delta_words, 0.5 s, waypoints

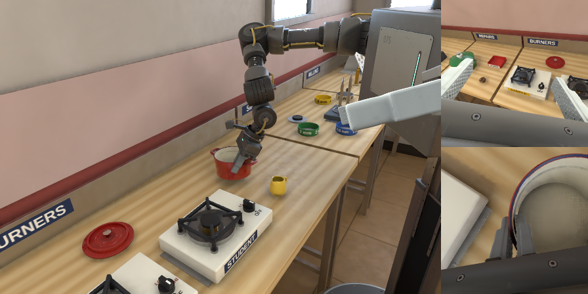R 19 524 873, -48 88 -5, -12 -1 99, 7. L 123 106 266, -93 31 20, 31 34 89, 110. Camera 1464, -3 45 89, 100 6 0

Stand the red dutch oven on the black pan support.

R left 11 up 85 near 150 tipaway 2 ccw 33 tipleft 2 close 7 L right 2 down 1 near 2 tipaway 0
